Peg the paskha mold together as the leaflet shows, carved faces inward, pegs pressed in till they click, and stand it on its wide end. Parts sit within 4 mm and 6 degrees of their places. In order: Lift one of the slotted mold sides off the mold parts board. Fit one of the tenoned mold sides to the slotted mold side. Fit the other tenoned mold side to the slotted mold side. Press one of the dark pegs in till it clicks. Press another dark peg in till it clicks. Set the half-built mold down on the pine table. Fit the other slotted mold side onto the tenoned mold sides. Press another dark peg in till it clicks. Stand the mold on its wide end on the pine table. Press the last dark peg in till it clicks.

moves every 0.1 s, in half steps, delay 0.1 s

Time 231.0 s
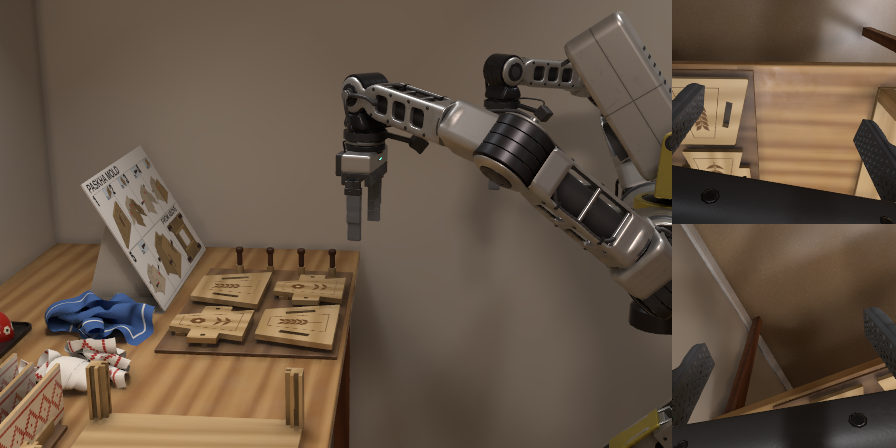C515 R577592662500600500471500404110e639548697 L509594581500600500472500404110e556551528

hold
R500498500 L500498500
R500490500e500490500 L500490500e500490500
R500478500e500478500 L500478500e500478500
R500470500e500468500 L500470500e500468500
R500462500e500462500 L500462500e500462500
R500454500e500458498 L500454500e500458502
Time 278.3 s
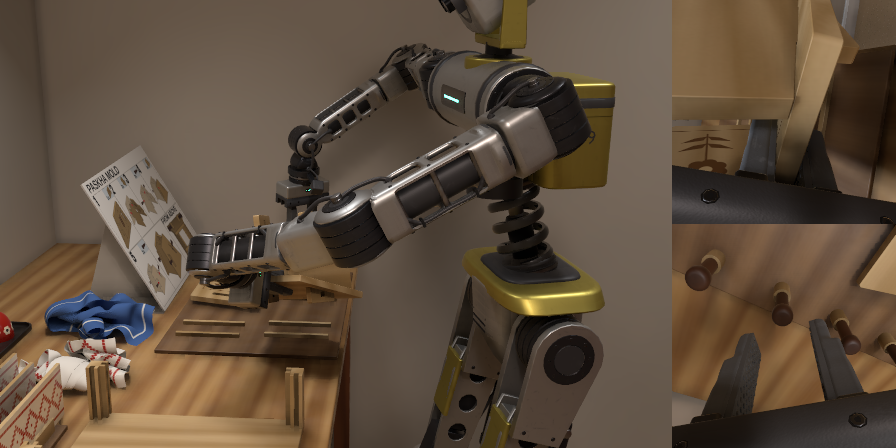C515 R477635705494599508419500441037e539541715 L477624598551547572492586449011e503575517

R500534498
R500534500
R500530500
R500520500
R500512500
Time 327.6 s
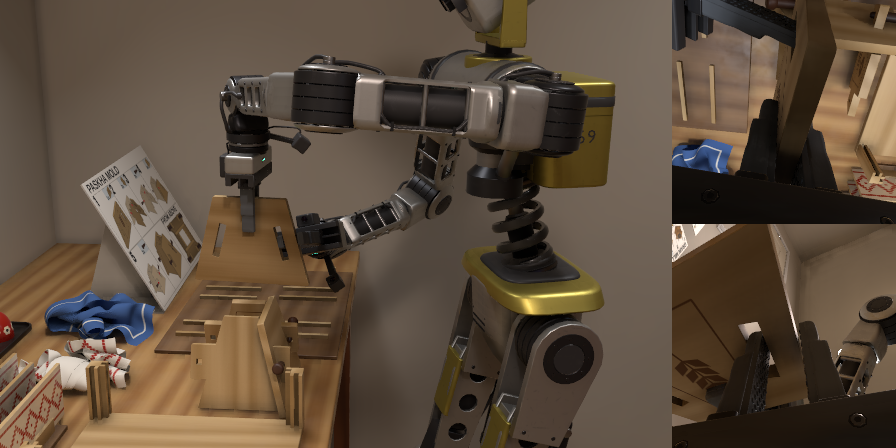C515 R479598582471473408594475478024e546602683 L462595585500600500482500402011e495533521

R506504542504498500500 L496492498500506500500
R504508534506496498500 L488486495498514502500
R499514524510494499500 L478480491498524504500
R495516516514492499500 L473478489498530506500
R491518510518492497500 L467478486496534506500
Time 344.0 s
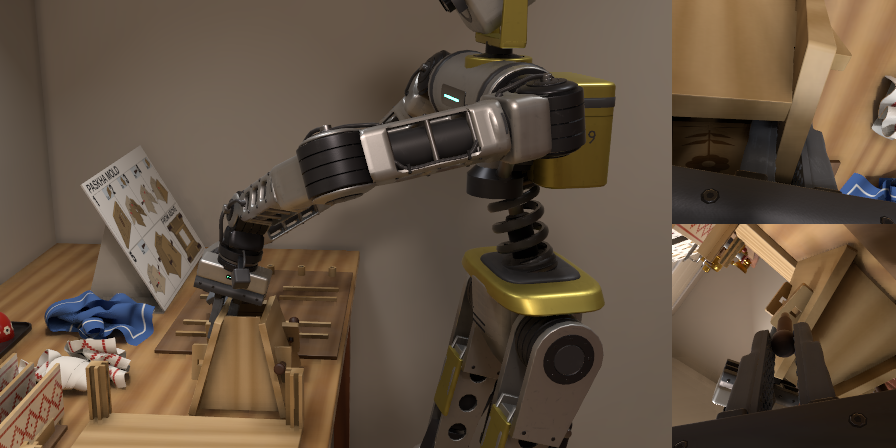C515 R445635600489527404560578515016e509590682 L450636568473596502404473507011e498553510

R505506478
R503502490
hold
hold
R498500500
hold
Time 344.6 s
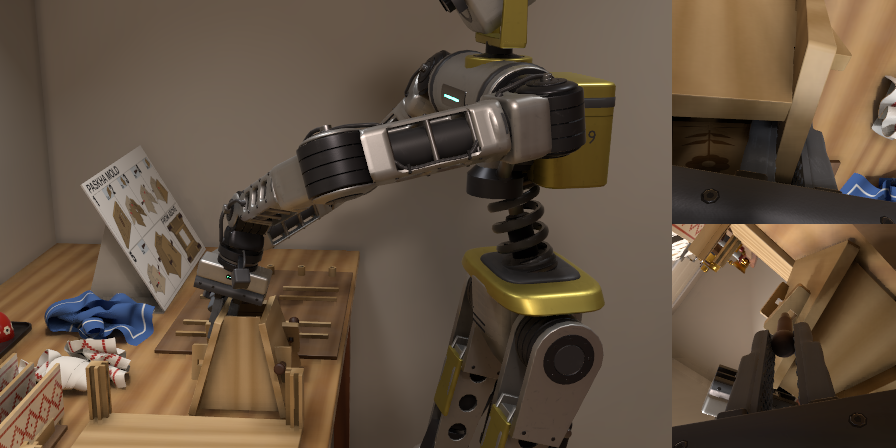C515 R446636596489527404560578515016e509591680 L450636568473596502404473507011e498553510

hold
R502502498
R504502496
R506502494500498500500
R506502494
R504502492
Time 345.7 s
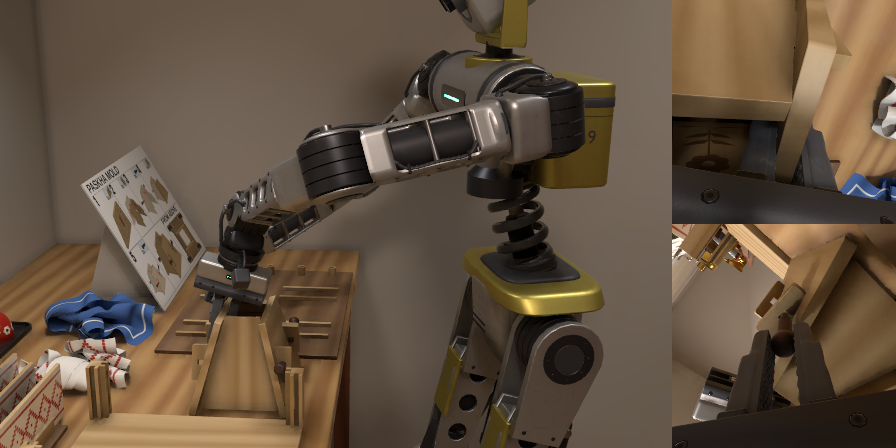C515 R447637593490527404560578516016e509592679 L450636568473596502404473507011e498553510

R500502492
hold
hold
hold
R498502494
R498504492
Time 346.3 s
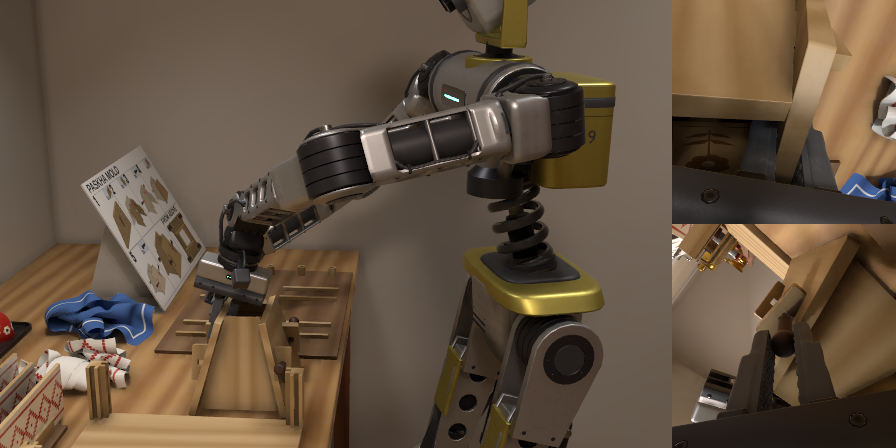C515 R447637592490527404560578516016e509592678 L450636568473596502404473507011e498553510

R499504488
R501504490
hold
R500502494
R500502496
R500502498500500498510
R500500500500500498508
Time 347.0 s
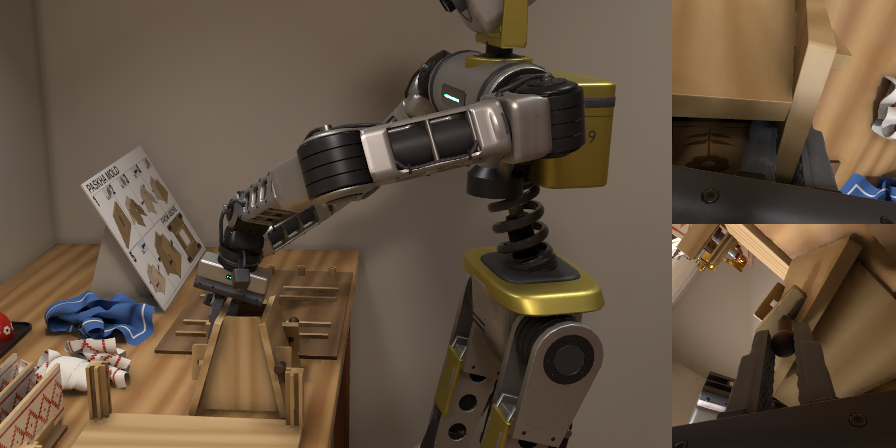C515 R447638591490527404560578516016e508593677 L450636568473596502404473507011e498553510

R500500500500500500500
hold
hold
R500500506
R501498512500498500500
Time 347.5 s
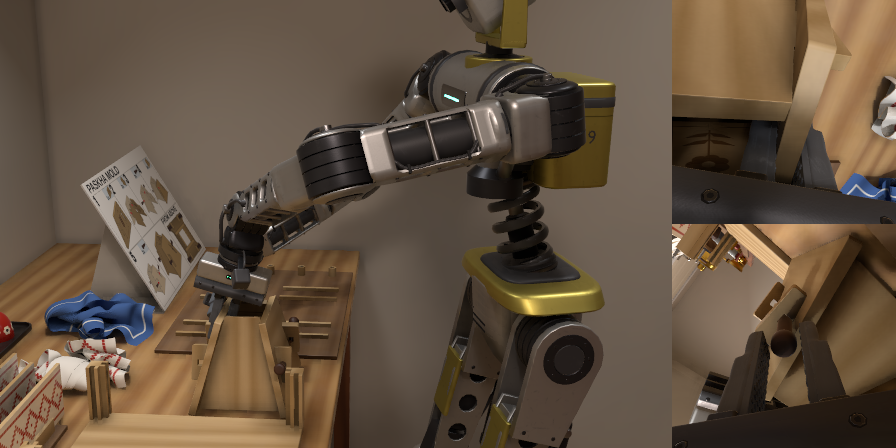C515 R447638591490527404561578516024e508593677 L450636568473596502404473507011e498553510

R501494520
R501492526498496498500
R501494522
R501496514
R502498508
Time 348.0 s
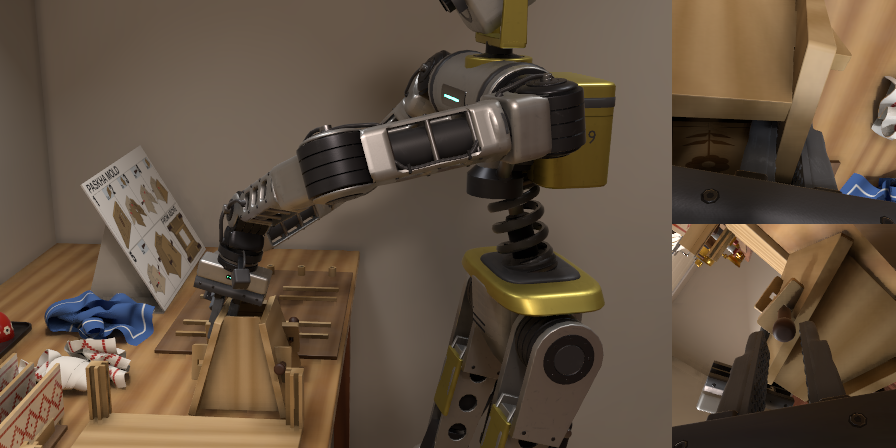C515 R447636596493526404561578516024e509591680 L450636568473596502404473507011e498553510

hold
hold
R500502500500498500476
hold
hold
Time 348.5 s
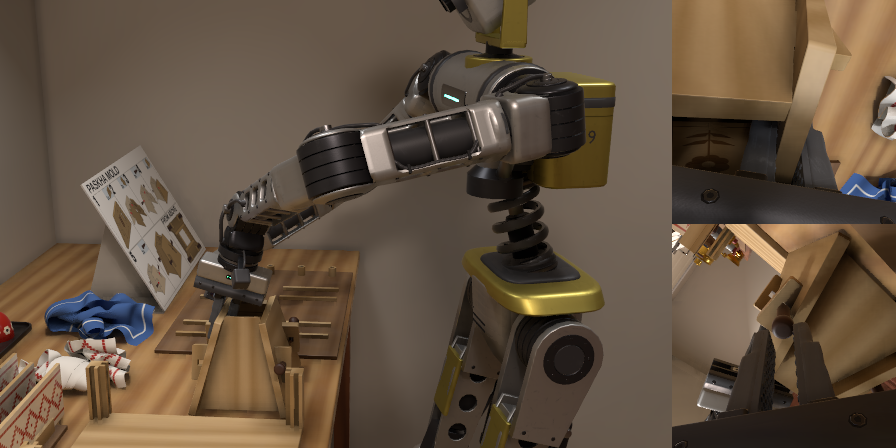C515 R447636597493526404561578517000e509591680 L450636568473596502404473507011e498553510

hold
R498500498
R498500494
R498502492
R499504488
R499504484
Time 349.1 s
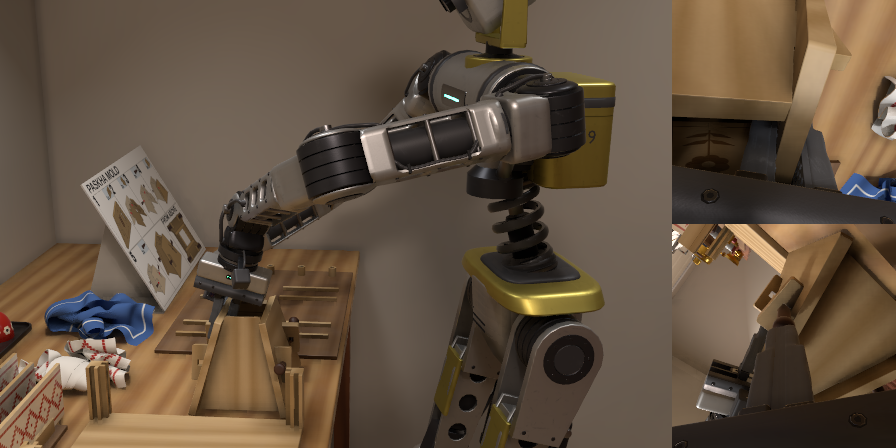C515 R447636595493526404561578517000e508592679 L450636568473596502404473507011e498553510

R499504480
R497502482
R499502478
R499502476 L500504504
R499504478500500500500
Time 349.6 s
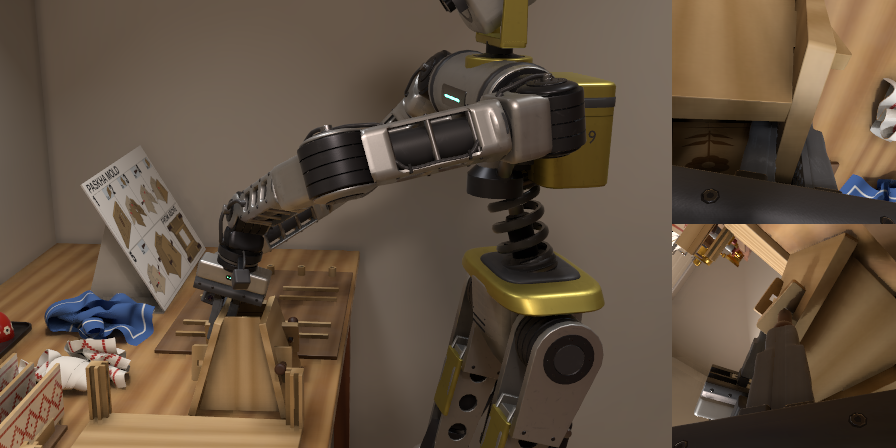C515 R447637593493526404561578517000e508592677 L450636567473596502404473506011e498553510

R499504482
R501502484
hold
hold
R502502492
R504500500
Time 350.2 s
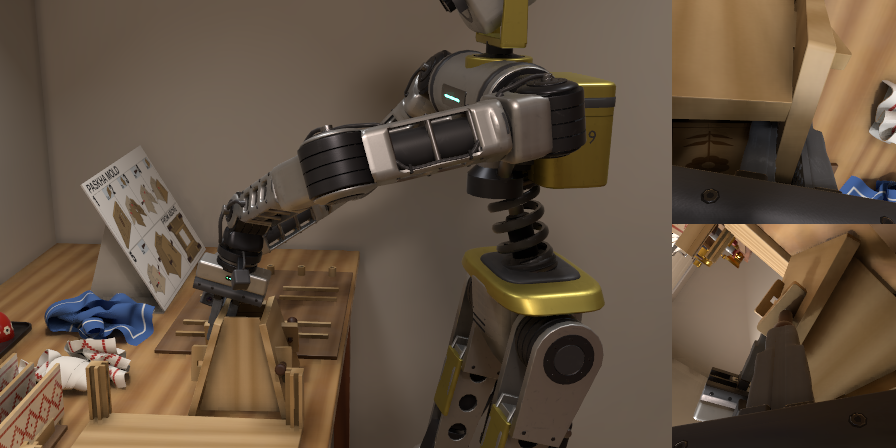C515 R446637591493526404561578517000e507592677 L450636567473596502404473506011e498553509

R505498514 L502498508
R504496530500500500510 L502490508
R501492550504502498507 L498476504
R501490562508502496508 L496466500
R498492576514502495500 L498468500
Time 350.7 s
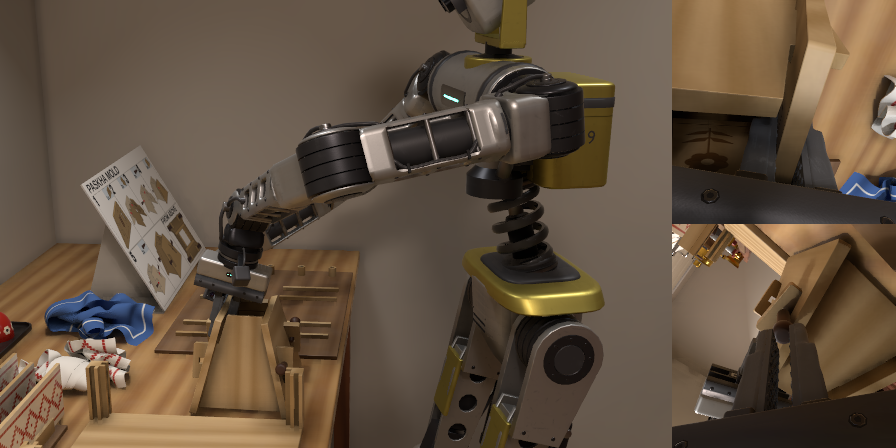C515 R447636599493528404562577518004e510589683 L450634568473596502404473507011e498551509

R498496586520504493511 L502478500
R495496596527506489500 L500484500
R493496600531506488505 L500490500
R491496604533506488500 L502496500500500498500
R493498604533506488506 L502498500
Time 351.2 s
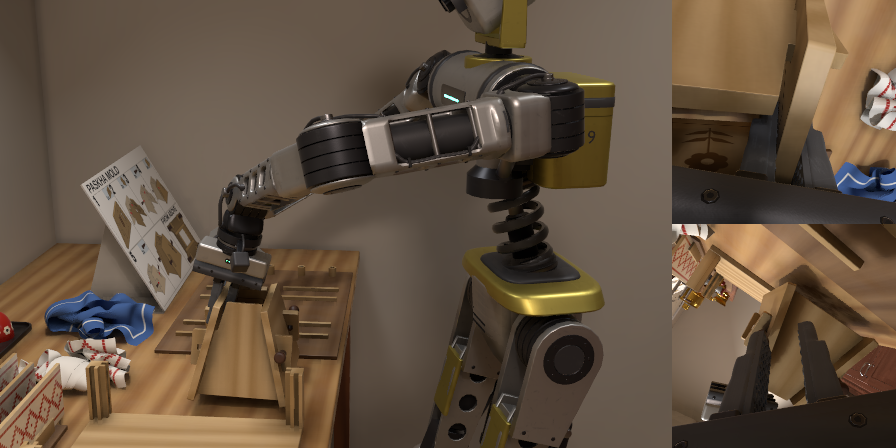C515 R446634621492547412568567530022e511578694 L450630568473596502404473507011e498550508

R493496604531506488500
R495494606531506488506
R495494606533506488500
R493496606533506488500
R493496606533506488500
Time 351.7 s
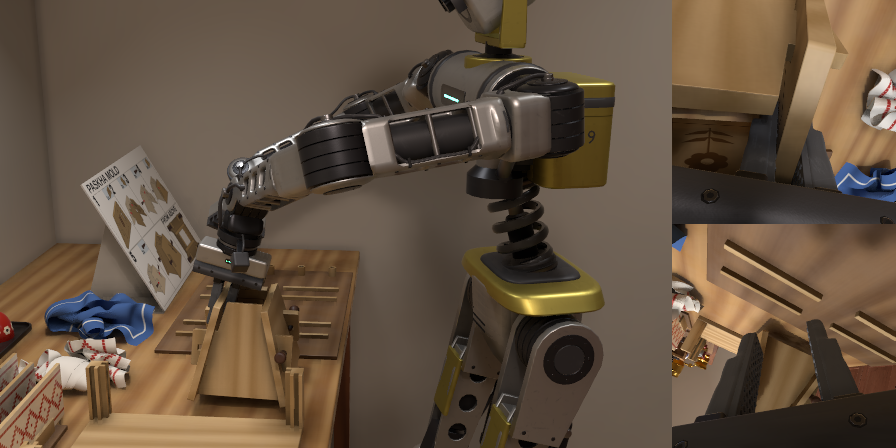C515 R444633650494572431577547542034e513565702 L450630568473596502404473507011e498550508

R493496606533506488500
R495498606533506488500
R495500606533506488503
R494502608533506488500
R495502606533506488500
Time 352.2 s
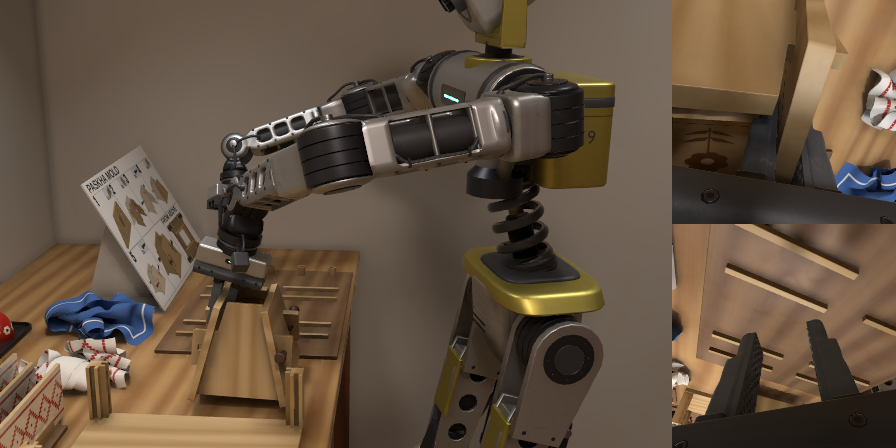C515 R442632679500590456584524548034e511560703 L450630568473596502404473507011e498550508

R495504598531506488500
R495506590529506489500
R496506568522504493500
R498504546514502497500
R499502522
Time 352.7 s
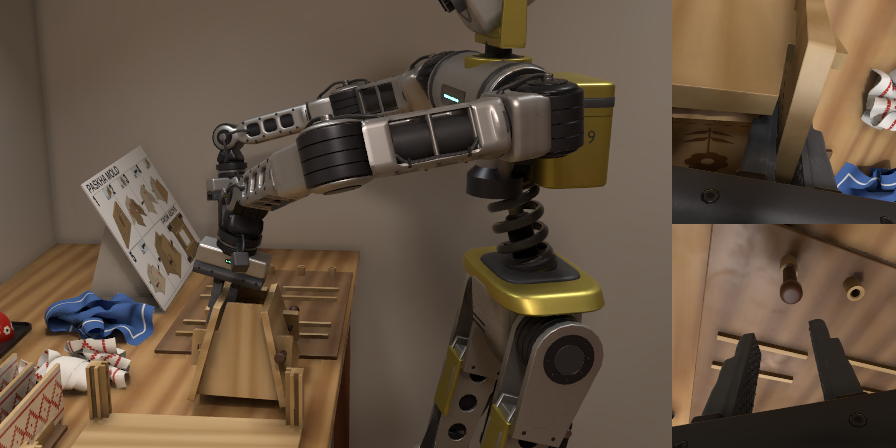C515 R441633704508598480588502547037e505559699 L450630568473596502404473507011e498550508

R500500506502500498500
hold
hold
R500508500502500502500
R502518500
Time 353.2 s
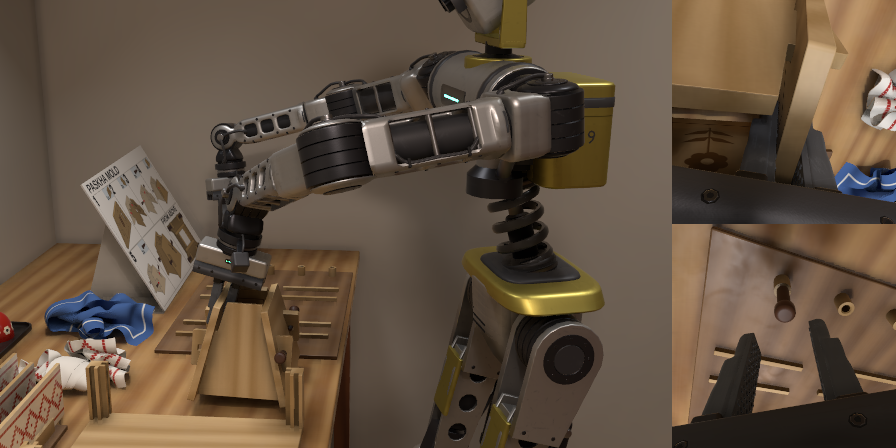C515 R441634707509598483589500546037e503560698 L450630568473596502404473507011e498550508

R504526500
R502532500500500502500
R502534500
R502530500
R500520500
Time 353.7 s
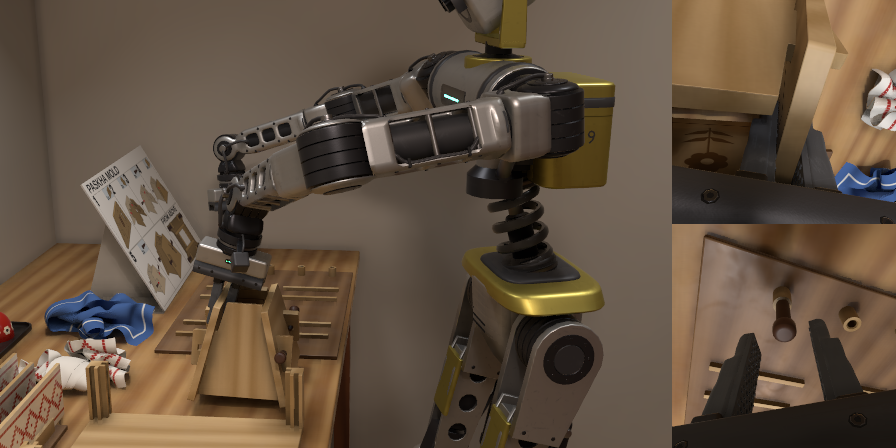C515 R442641707508598484589500546037e503563696 L450630568473596502404473507011e498550508

R500512500
hold
hold
R500500502502502500463
hold
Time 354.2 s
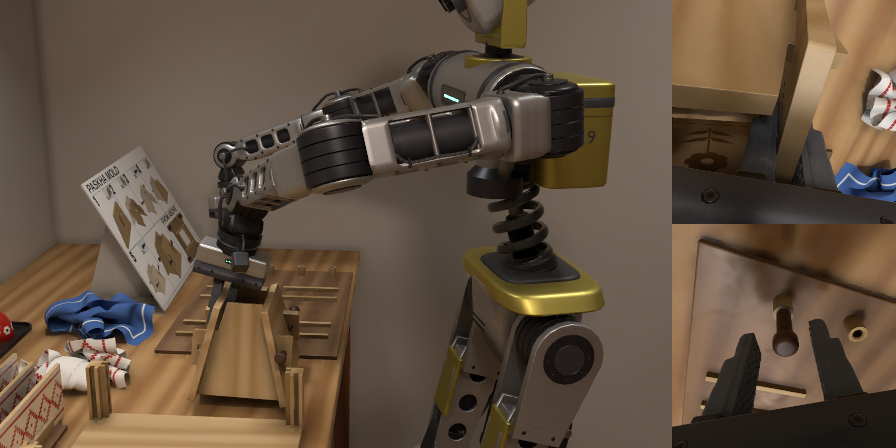C515 R442644707508598484589500546037e502564695 L450630568473596502404473507011e498550508

R500500500500500500500
hold
R502498500
R502492500
R502484500
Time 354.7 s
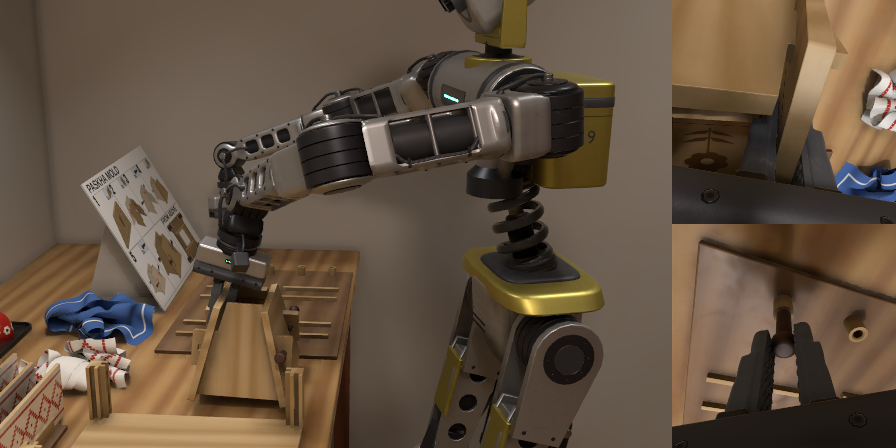C515 R442643707508598484589500546016e502564695 L450630568473596502404473507011e498550508

R500472500
R500464500
R500460500
R500460500
R502468500
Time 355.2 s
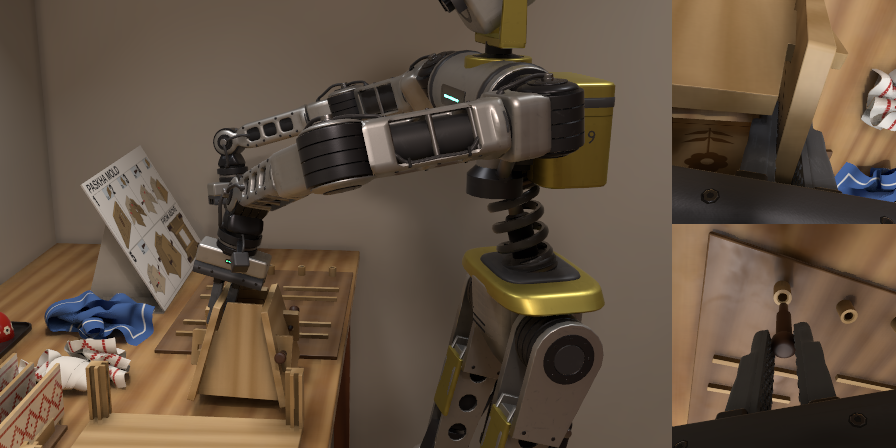C515 R442635707508599485589500546016e504560698 L450630568473596502404473507011e498550508

R500478500
hold
hold
hold
R502498494500496504500 L502496500500494498500
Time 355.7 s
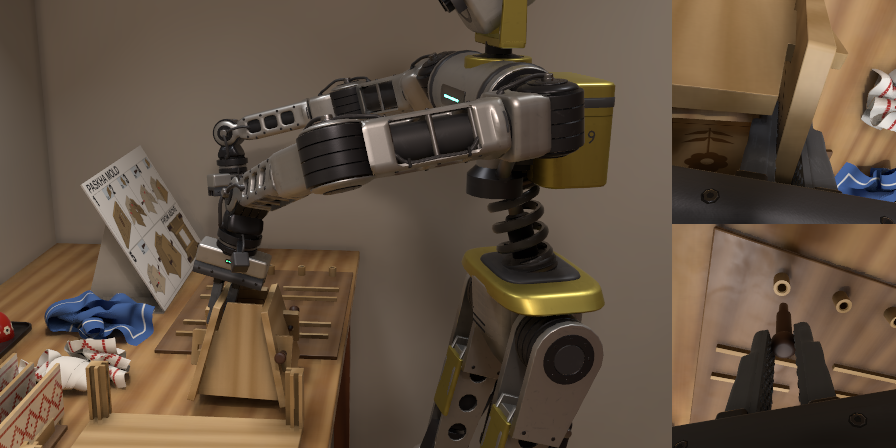C515 R442631707508598484589500546016e505558700 L450630568473596502404473507011e498550508

R505494488500490508500 L502494500500488498500
R507490480499484512500 L504492498500480498500
R509486472499478516500 L506492498500472498500
R512486469499476520500 L508492498500468498500
R512484467497474522500 L510492499500466498500
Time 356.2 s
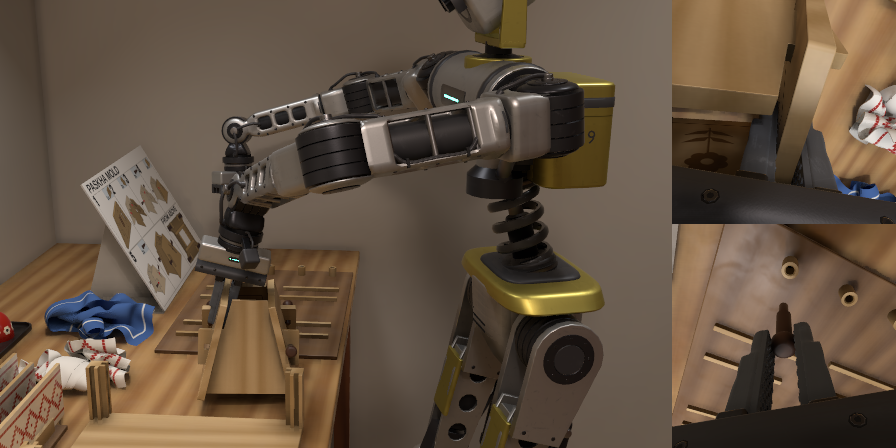C515 R443629702499599485581509558016e512555705 L450629567474597498404474489011e497550509

R512484467497472520500 L508492496500464498500
R512484469499472520500 L508492496500464498500e495492512
R514484471499472522500 L508492498500464498500
R515484473497472522500 L508490498500464498500
R513484473497472522500 L510492497500464498500
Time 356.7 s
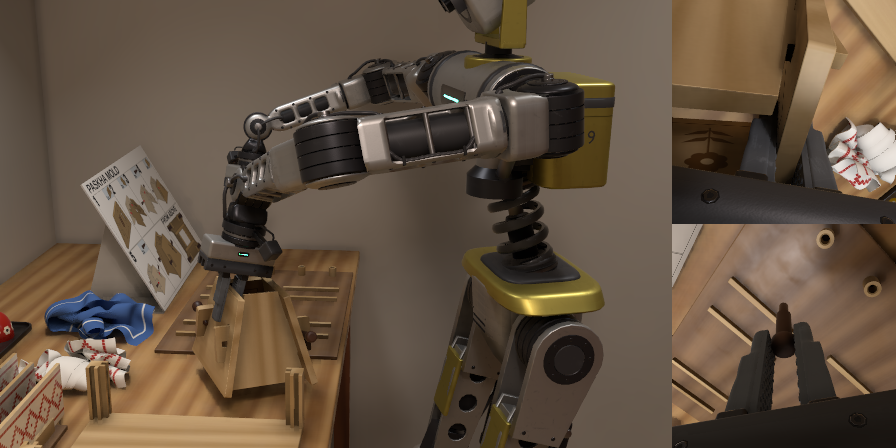C515 R447624693482597481557526578016e525547712 L453627567477597488415474454011e496549513

R513486473499472520500 L508494498500464500500
R513486475499472520500 L510494499500466500500
R513488477499474522500 L510494499500466498500
R513488477499474522500 L508494498500464498500
R515488475499472520500 L508494498500464498500
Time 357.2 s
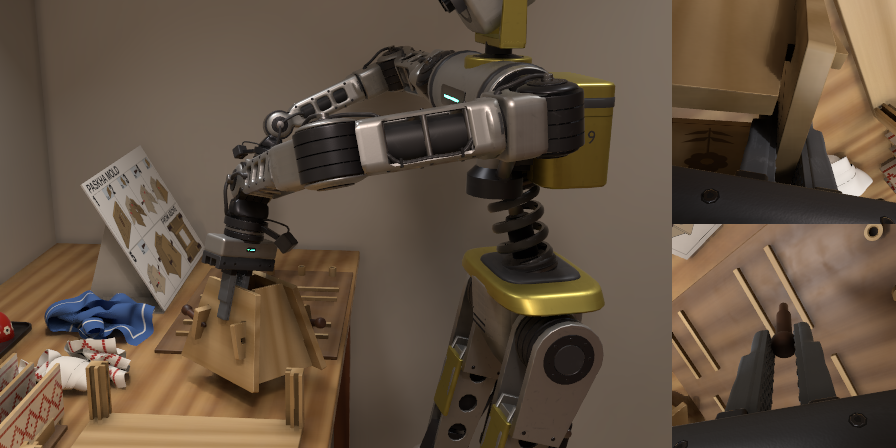C515 R450621687470592475532534588016e531542714 L455627566482597481433474431011e496550515

R515490475499472520500 L510494501502464498500
R515490475497472522500 L510494501502464500500
R515490475497472522500 L508494498500464500500
R515490475499472522500 L510494499500466498500e497498510
R515492475499472522500 L510496501502466498500e498496508
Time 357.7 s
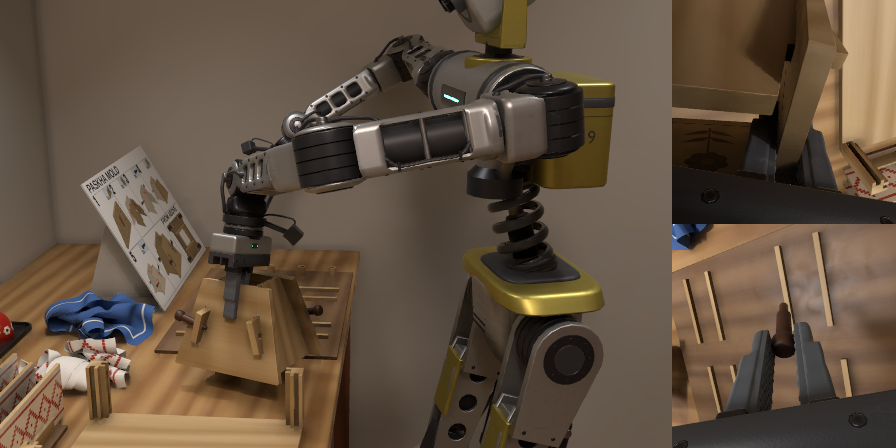C515 R454618680460585465501539592016e537536715 L457626565490596476460474412011e495552518

R515492475499472522500 L508496500502464500500
R516494471499472522500 L508496500502464500500
R516494471499472522500 L508496500502464500500
R516496471499472520500 L510496501502464500500
R513498473499474520500 L510496501502468500500
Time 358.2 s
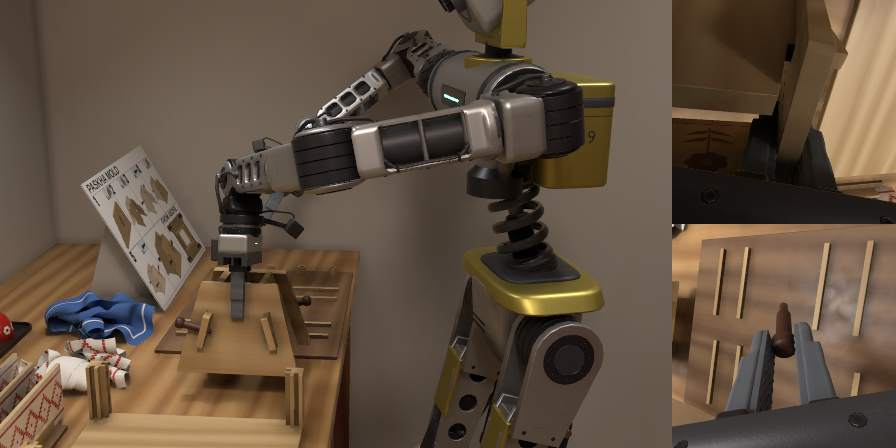C515 R459617671454575452466536587016e541534715 L460626565499597474496474404011e495553520

R509498480499484514500 L506496500500480500500
hold
R500500500500498500500 L500498502502500500500
hold
L500496500
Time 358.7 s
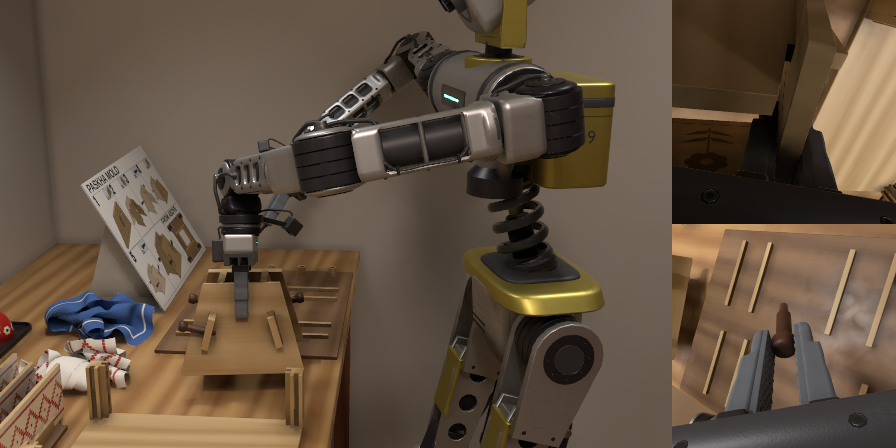C515 R460617669454572448458534584016e542535715 L460626565502597474504474404011e495554520

R502500496500498502500 L502496500502496500500
R509500484500488508500 L504496500502484500500
R515500473499478516500 L506498500502472500500
R518500465499474522500 L508498500500466500500
R516502463499472522500 L510498503500464500500
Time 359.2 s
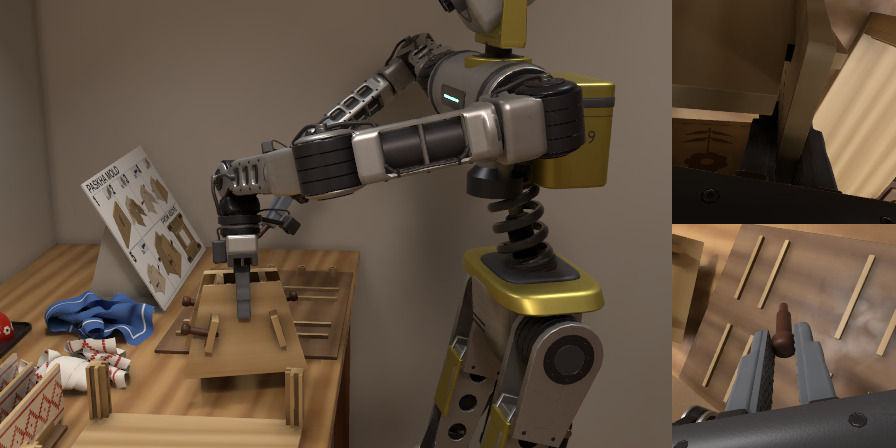C515 R462617664454567442444529578016e542536715 L461626565506596474522474406011e496555520

R516504461499472522500 L510498503502464500500
R518504459499472522500 L508498502502464500500e500500498
R518506457499472522500 L508498500502464500500
R518508455499470522500 L508498502502464502500
R518510453499470522500 L508500502502464500500
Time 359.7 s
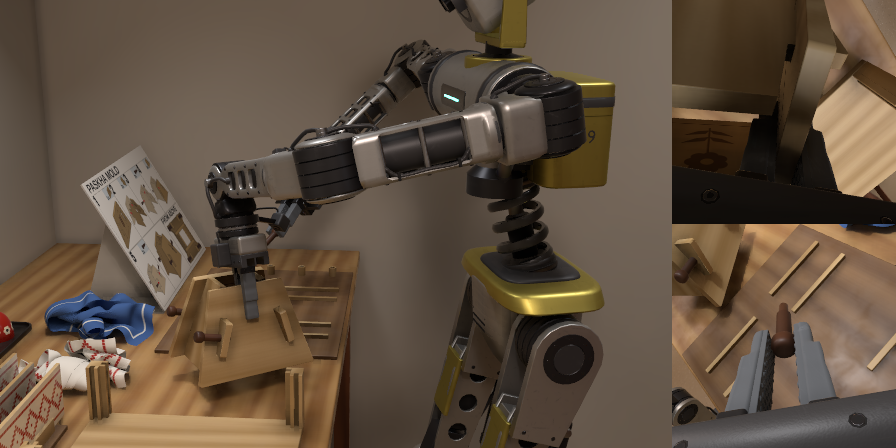C515 R467618652459557429421515559016e540540715 L464626565515596478553474419011e496556520

R519512451499472522500 L508500502502464500500
R519514447499472522500 L508500500500464502500
R519514443499472522500 L508500500500464502500
R517516441499472522500 L508500502502466500500
R519518439499472522500 L508500502502466500500
